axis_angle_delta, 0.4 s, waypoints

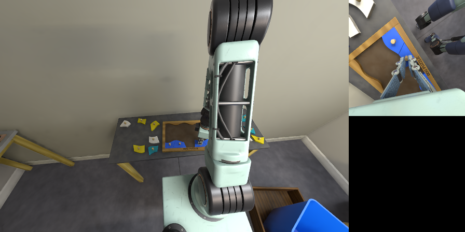R 321 -70 53, -1 0 -100, -93 37 1, 11. Base. Camera -5 128 741, 62 -6 -78, -10 -99 0

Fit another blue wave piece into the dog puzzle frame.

position: 0.0 0.0 -0.1; rotation: 0.21 0.97 -0.14 0.1; gripper: 2.1
base: 0.0 0.0 0.0
